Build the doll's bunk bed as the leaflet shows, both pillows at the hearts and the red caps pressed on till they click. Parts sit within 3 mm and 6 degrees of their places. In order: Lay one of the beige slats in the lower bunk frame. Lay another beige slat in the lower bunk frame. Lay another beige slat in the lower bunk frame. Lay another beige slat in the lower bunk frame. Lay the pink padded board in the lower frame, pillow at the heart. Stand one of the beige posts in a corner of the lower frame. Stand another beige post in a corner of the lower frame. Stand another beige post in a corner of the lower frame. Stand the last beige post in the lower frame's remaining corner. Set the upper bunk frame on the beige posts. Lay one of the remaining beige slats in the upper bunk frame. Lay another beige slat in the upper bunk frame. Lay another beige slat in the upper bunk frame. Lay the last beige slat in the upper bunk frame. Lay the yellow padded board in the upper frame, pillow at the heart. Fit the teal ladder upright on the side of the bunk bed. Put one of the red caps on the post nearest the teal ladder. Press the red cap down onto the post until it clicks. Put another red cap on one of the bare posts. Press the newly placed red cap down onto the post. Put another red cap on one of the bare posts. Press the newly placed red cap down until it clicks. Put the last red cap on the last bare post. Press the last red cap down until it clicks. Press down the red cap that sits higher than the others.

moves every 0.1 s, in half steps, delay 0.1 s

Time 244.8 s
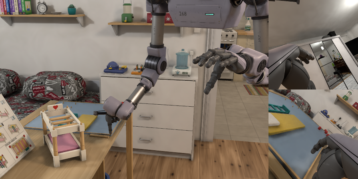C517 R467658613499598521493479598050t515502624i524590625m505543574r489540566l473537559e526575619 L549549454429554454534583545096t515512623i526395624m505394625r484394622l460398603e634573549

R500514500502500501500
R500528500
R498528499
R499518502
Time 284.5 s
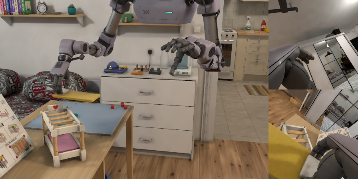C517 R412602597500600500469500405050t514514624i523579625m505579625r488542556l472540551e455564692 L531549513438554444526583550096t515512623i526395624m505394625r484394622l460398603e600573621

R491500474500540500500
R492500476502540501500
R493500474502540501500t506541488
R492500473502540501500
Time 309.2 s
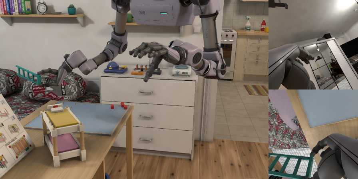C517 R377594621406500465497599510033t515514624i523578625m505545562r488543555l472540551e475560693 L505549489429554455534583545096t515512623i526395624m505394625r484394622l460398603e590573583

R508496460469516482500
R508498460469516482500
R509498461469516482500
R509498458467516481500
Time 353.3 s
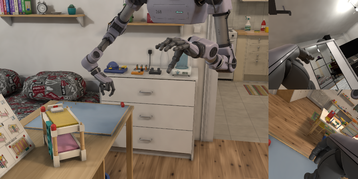C517 R458635686501600499597499475031t515524624i523570625m505570625r489540566l473538559e472538739 L528549520429554454534583545096t515512623i526395624m505394625r484394622l460398603e613573615

R554548574500468500500
R552548573502470501500
R549548574502470501500
R551546572502470501500
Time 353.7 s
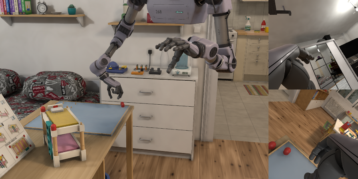C517 R470646703501600499600499500031t515524624i523570625m505570625r489540566l473538559e487543741 L528549520429554454534583545096t515512623i526395624m505394625r484394622l460398603e613573615

R548544568502470501500
R541536558502476501500
R532528545502482501500
R516514523502490501500
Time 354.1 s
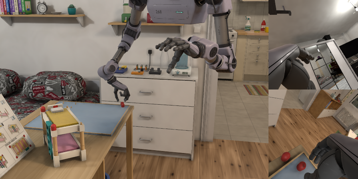C517 R478654716500600499599500517031t515524624i523570625m505570625r489540566l473538559e497546740 L528549520429554454534583545096t515512623i526395624m505394625r484394622l460398603e613573615

R506506506
hold
R498500499500500500500
hold
R497498498500502500500
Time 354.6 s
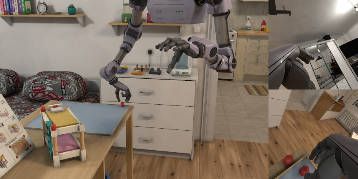C517 R479654717500600500598500519031t515524624i523570625m505570625r489540566l473538559e498546740 L528549520429554454534583545096t515512623i526395624m505394625r484394622l460398603e613573615

R486486481500508500500
R471470461500516500500
R455456441500526500500
R450448431500530500500
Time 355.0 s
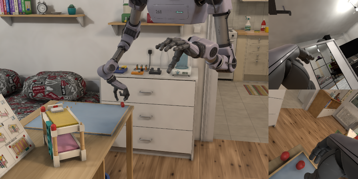C517 R474649710500600500600500509031t515524624i523570625m505570625r489540566l473538559e492544741 L528549520429554454534583545096t515512623i526395624m505394625r484394622l460398603e613573615

R446442423500534500500
R444442422498534499500
R444442425498534499500
R444442422498534499500
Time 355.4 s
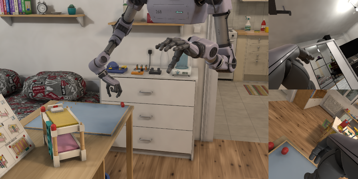C517 R464639696500600500599500488031t515524624i523570625m505570625r489540566l473538559e481539742 L528549520429554454534583545096t515512623i526395624m505394625r484394622l460398603e613573615

R444442422498534499500
R444442422498534499500
R444442422500536500500
R446444423500534500500
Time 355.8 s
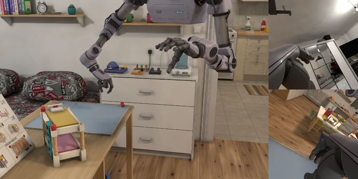C517 R452625677500600500592500461031t515524624i523570625m505570625r489540566l473538559e463530739 L528549520429554454534583545096t515512623i526395624m505394625r484394622l460398603e613573615

R444446422498534499500
R441448420497536501500
R440452417499536502500
R443458416500536500500
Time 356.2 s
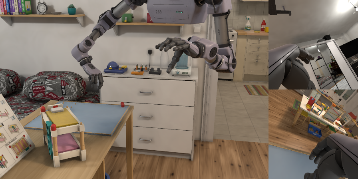C517 R440614661500600500579500439031t515524624i523570625m505570625r489540566l473538559e456528734 L528549520429554454534583545096t515512623i526395624m505394625r484394622l460398603e612573615

R441466415498536499500
R436470412499538502500
R436476412499540502500
R437482410499540502500
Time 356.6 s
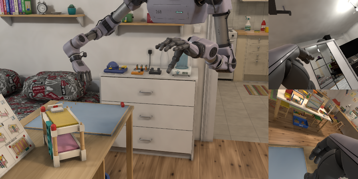C517 R428607643500600500560500420031t515524624i523570625m505570625r489540566l473538559e456540724 L528549520429554454534583545096t515512623i526395624m505394625r484394622l460398603e612573615

R436490409500540500500
R434494408500540500500
R436498412501538503500
R435500411501540503500
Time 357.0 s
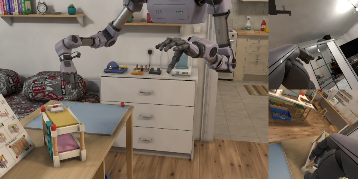C517 R414606624501600500536499407031t515524624i523570625m505570625r489540566l473538559e458555704 L528549520430554454534583545096t515512623i526395624m505394625r484394622l460398603e612573616

R436502409501540503500
R436504409501540503500
R436510412501540503500
R438516416501538503500
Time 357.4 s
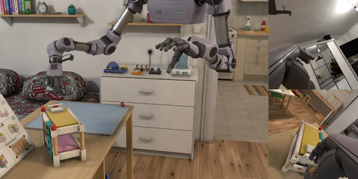C517 R403606607501600500511500401031t515524624i523570625m505570625r489540566l473538559e458560686 L528549520430554454534583545096t515512623i526395624m505394625r484394622l460398603e612573616

R442526421501534503500
R448530427501532503500
R458530441501526503500
R468524457501520503500
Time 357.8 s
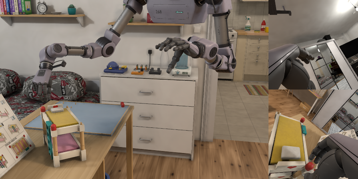C517 R392611591502600499487500401031t515524624i523570625m505570625r489540566l473538559e458559664 L528549520429554454534583545096t515512623i526395624m505394625r484394622l460398603e612573616

R482516476
hold
hold
R501502503501500503500
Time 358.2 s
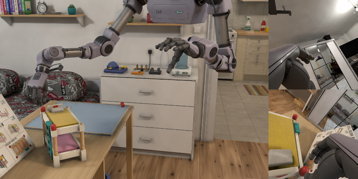C517 R389613587501600500481500402031t515524624i523570625m505570625r489540566l473538559e457557656 L528549520429554454534583545096t515512623i526395624m505394625r484394622l460398603e613573615

hold
hold
hold
hold
R497506483
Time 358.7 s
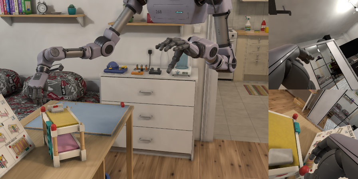C517 R389613587500600500481500402031t515524624i523570625m505570625r489540566l473538559e457557656 L528549520429554454534583545096t515512623i526395624m505394625r484394622l460398603e613573615

R494510469
R492510466
R494510477
R499512490
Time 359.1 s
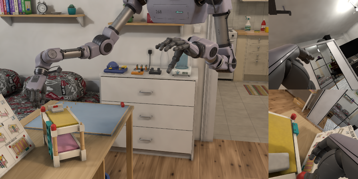C517 R387615581500600500481500402031t515524624i523570625m505570625r489540566l473538559e456554650 L528549520429554454534583545096t515512623i526395624m505394625r484394622l460398603e612573615

R503512499
R504514505
R507520507
R511524509
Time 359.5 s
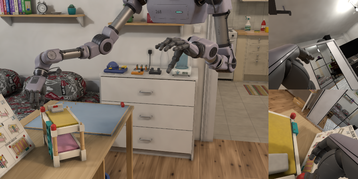C517 R387616581499600500481500402029t515525624i523570625m505570625r489540566l473538559e456553649 L528549520429554454534583545096t515512623i526395624m505394625r484394622l460398603e613573615

R512528511
R516534513t500497501
R516538513
Rt500495502
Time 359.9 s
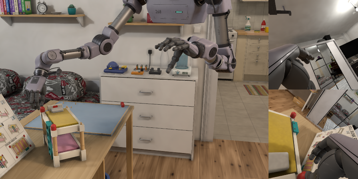C517 R387616581499600500480500402027t515528623i523570625m505570625r489540566l473538559e457554649 L527549520429554454534583545096t515512623i526395624m505394625r484394622l460398603e613573615

R517536511t500493502
R513526506t500492503
R509514501t500491503
R504502498t500491503
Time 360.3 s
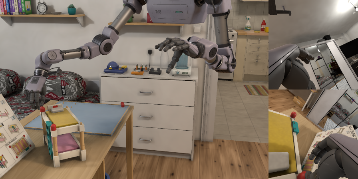C517 R387616581499600501480500402028t515526624i523570625m505570625r489540566l473538559e457554649 L528550520429554454534583545096t515512623i526395624m505394625r484394622l460398603e613573615

R502494497t500493501
R499492497
Rt500502499
Rt500505499
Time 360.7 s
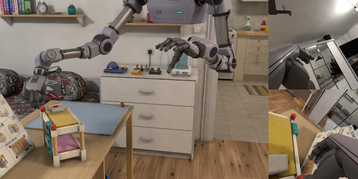C517 R387615580500600500481500402036t515518625i523570625m505570625r489540566l473538559e456553648 L528549520429554454534583545096t515512623i526395624m505394625r484394622l460398603e613573615

hold
hold
hold
R508486513500496500500
R521472530500488500500
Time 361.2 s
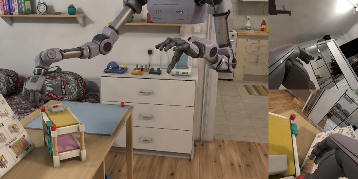C517 R387615581500600500481500402032t515523625i523570625m505570625r489540566l473538559e456554650 L528549520429554454534583545096t515512623i526395624m505394625r484394622l460398603e613573615

R539478557500476500500
R554492577501468498500
R563500590501464498500
R564502595501460498500
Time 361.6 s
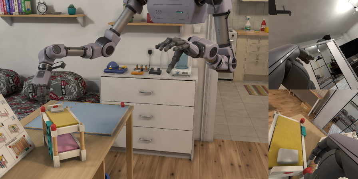C517 R394611591499600500495500400032t515523625i523570625m505570625r489540566l473538559e458559662 L528549520429554454534583545096t515512623i526395624m505394625r484394622l460398603e613573615

R562502591501460498500
R563500593499462497500
R565502594499462497500
R565504594499460497500
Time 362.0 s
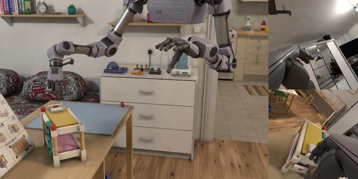C517 R408611612499600500525500403031t515523625i523570625m505570625r489540566l473538559e461561691 L528549520429554454534583545096t515512623i526395624m505394625r484394622l460398603e613573615

R565506594501460498500
R563508593501462498500
R563512590499462497500
R561516589499462497500
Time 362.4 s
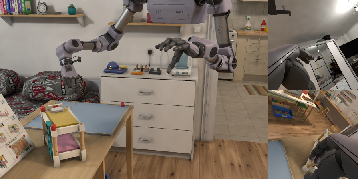C517 R420612629499600500547501412031t515523625i523570625m505570625r489540566l473538559e461555707 L528549520429554455534583545096t515512623i526395624m505394625r484394622l460398603e613573615

R559520588499462497500
R559524588501464498500
R559528588501464498500
R559530585501464498500
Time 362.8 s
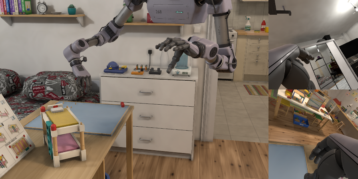C517 R434616649499600500571501430031t515523625i523570625m505570625r489540566l473538559e461542727 L528549520429554454534583545096t515512623i526395624m505394625r484394622l460398603e613573615

R556532583499466497500
R556536583501466498500
R554540582500466500500
R554542577500468500500
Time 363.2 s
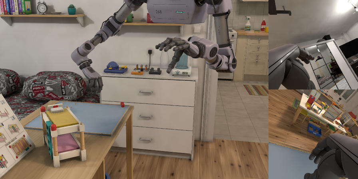C517 R444622665500600500585500447031t515523625i523570625m505570625r489540566l473538559e463537733 L528549520429554454534583545096t515512623i526395624m505394625r484394622l460398603e613573615

R553544576501468498500
R553546576501468498500
R552548573500470500500
R551548575502470501500
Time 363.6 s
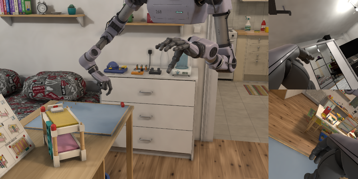C517 R454631680500600499595500468031t515523625i523570625m505570625r489540566l473538559e470537738 L528549520429554454534583545096t515512623i526395624m505394625r484394622l460398603e613573615

R551548575502468501500
R552546573503468499500
R552546573503470499500
R551548575500470500500
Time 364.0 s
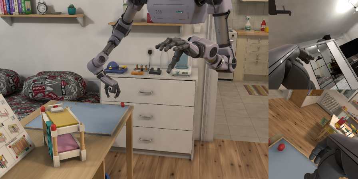C517 R466642698500600500600500492031t515523625i523570625m505570625r489540566l473538559e484542741 L528549520429554454534583545096t515512623i526395624m505394625r484394622l460398603e613573615

R549546574500470500500
R547544570502470501500
R538536554502476501500
R530528542502482501500
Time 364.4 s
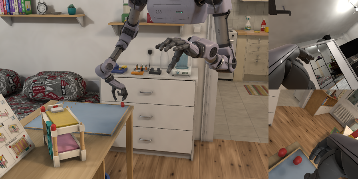C517 R476652713500600500599500513031t515523625i523570625m505570625r489540566l473538559e496546740 L528549520429554454534583545096t515512623i526395624m505394625r484394622l460398603e613573615

R516514523
hold
R500500500500500500500
hold
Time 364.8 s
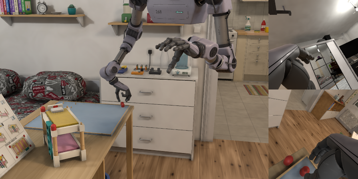C517 R479654717500600500598500519031t515523625i523570625m505570625r489540566l473538559e498546740 L528549520429554454534583545096t515512623i526395624m505394625r484394622l460398603e613573615

hold
R484486480500508500500
R470472458500518500500
R454458438500526500500
R448450430500532500500
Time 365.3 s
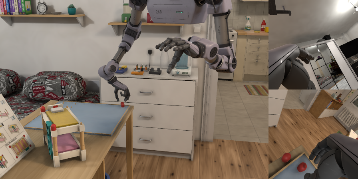C517 R476652713500600500599500513031t515523625i523570625m505570625r489540566l473538559e495545741 L528549520429554454534583545096t515512623i526395624m505394625r484394622l460398603e613573615

R444446422500534500500
R444446422498534499500
R444446422498534499500
R443446423498534499500
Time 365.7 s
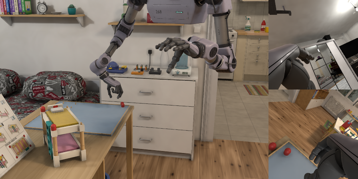C517 R466641697499600500600501490031t515523625i523570625m505570625r489540566l473538559e481540741 L528549520429554454534583545096t515512623i526395624m505394625r484394622l460398603e613573615

R444446422498534499500
R443446419498536499500
R444450422500534500500
R441450420500536500500
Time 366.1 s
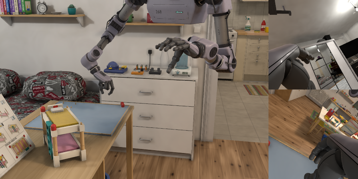C517 R453628679500600500593500463031t515523625i523570625m505570625r489540566l473538559e466534738 L528549520429554454534583545096t515512623i526395624m505394625r484394622l460398603e613573615

R440452417498536499500
R438456416498536499500
R441462415499536502500
R441466415499538502500
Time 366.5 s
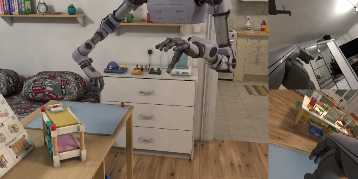C517 R442620664501600500582500443031t515523625i523570625m505570625r489540566l473538559e460534734 L528549520429554454534583545096t515512623i526395624m505394625r484394622l460398603e612573615

R439470414499538502500
R437474415499538502500
R438478413500538500500
R438482413500538500500
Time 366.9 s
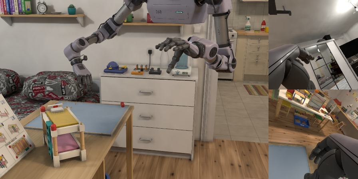C517 R428613644500600500562500421031t515523625i523570625m505570625r489540566l473538559e459546721 L528549520429554454534583545096t515512623i526395624m505394625r484394622l460398603e612573615

R436486409499540502500
R437490410499538502500
R436494409499540502500
R436498409501540503500
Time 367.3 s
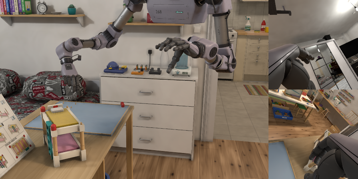C517 R415610625501600500537499407031t515523625i523570625m505570625r489540566l473538559e459557701 L528549520430554454534583545096t515512623i526395624m505394625r484394622l460398603e612573616

R436500412501538503500
R436500412501538503500
R437500410501540503500
R437502410501540503500
